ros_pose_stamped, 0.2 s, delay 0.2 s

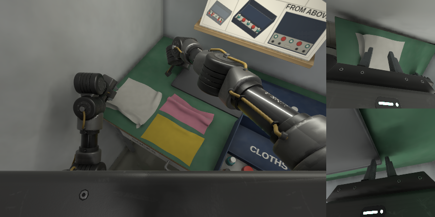R 761 -118 24, 52 -33 -79, 53 85 0, 26. L 533 234 68, 45 -3 -89, 78 -48 41, 43. Base. Head 0 60. Camera 117 0 648, 50 0 -87, 0 -100 0
right_pose: {position: {x: 0.7610, y: -0.1183, z: 0.0238}, orientation: {x: 0.263, y: 0.909, z: -0.091, w: 0.312}}
right_gripper: {position: 0.0255}
left_pose: {position: {x: 0.5331, y: 0.2344, z: 0.0677}, orientation: {x: 0.839, y: 0.492, z: 0.192, w: 0.129}}
left_gripper: {position: 0.0434}
base: {forward: 0.0000, left: 0.0000, turn_left: 0.000}
head: {pan: 0.001, tilt: 1.046}

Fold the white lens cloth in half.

right_pose: {position: {x: 0.7399, y: -0.1065, z: 0.0456}, orientation: {x: 0.283, y: 0.906, z: -0.078, w: 0.304}}
right_gripper: {position: 0.0302}
left_pose: {position: {x: 0.5329, y: 0.2343, z: 0.0676}, orientation: {x: 0.839, y: 0.492, z: 0.192, w: 0.129}}
head: {pan: 0.003, tilt: 1.046}
